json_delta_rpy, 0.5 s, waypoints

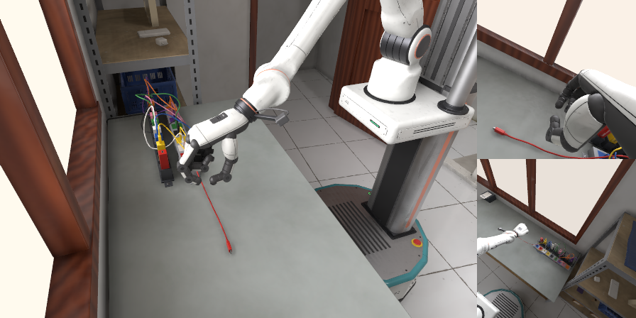R 778 233 124, 26 21 -94, 97 -2 26, 7, tips 25 46 154, 25 88 157, 9 61 105, -14 57 94, -30 55 85. Base. Camera 882 820 651, -25 -76 -61, -95 31 0

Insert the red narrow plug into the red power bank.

{"arm": {"position": {"x": -29.2, "y": 87.3, "z": -97.4}, "rotation": {"roll": 16.6, "pitch": 14.0, "yaw": 3.0}, "thumb": {"thumb_x": -0.1, "thumb_y": 0.1, "thumb_z": 0.1}, "index": {"index_x": 0.0, "index_y": 0.0, "index_z": -0.1}, "middle": {"middle_x": 0.0, "middle_y": 0.0, "middle_z": 0.1}, "ring": {"ring_x": -0.1, "ring_y": 0.1, "ring_z": -0.1}, "little": {"little_x": 0.3, "little_y": -0.1, "little_z": 0.1}}}
